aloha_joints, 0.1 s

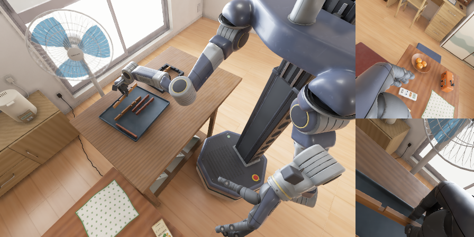R joints -18 69 92 71 -71 -44 2, 577 -442 66, 0 0 -100, 56 -83 0, 0, tips 15 36 124, 16 54 126, 6 44 68, -9 40 61, -21 39 55. L joints 78 31 -38 141 43 -103 91, 404 300 306, 67 -55 -50, -46 -83 31, 96, tips 15 12 123, 21 -106 124, 4 -106 125, -13 -107 122, -28 -104 102. Torso joints 538. Base. Camera 514 338 815, -17 -54 -82, -93 37 -5
[1.353, 0.539, -0.668, 2.454, 0.757, -1.797, 1.586, 1.00, 0.015, 0.012, 0.123, 0.021, -0.106, 0.124, 0.004, -0.106, 0.125, -0.013, -0.107, 0.122, -0.028, -0.104, 0.102, -0.315, 1.204, 1.605, 1.234, -1.247, -0.774, 0.034, 0.00, 0.015, 0.036, 0.124, 0.016, 0.054, 0.126, 0.006, 0.044, 0.068, -0.009, 0.040, 0.061, -0.021, 0.039, 0.055, 0.538, 0.000, 0.000, 0.000]

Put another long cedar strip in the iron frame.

[1.353, 0.537, -0.670, 2.454, 0.754, -1.796, 1.585, 1.00, 0.015, 0.012, 0.123, 0.021, -0.106, 0.124, 0.004, -0.106, 0.125, -0.013, -0.107, 0.122, -0.028, -0.104, 0.102, -0.317, 1.214, 1.597, 1.241, -1.255, -0.788, 0.031, 0.00, 0.015, 0.042, 0.122, 0.017, 0.046, 0.124, 0.006, 0.044, 0.066, -0.010, 0.041, 0.059, -0.021, 0.040, 0.054, 0.539, 0.000, 0.000, 0.000]
